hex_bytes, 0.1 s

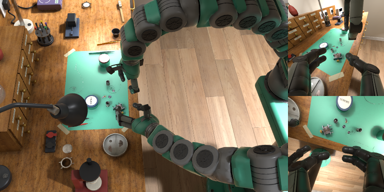R -25 949 657, -7 100 1, -43 -3 90, 27, tips 0 -23 129, 12 21 131, -12 21 130. L -23 960 559, -54 39 75, 84 20 50, 49, tips 0 33 146, 12 -32 147, -12 -33 147. Camera 1951, 3 84 54, 100 -3 0

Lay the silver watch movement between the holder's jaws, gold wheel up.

done
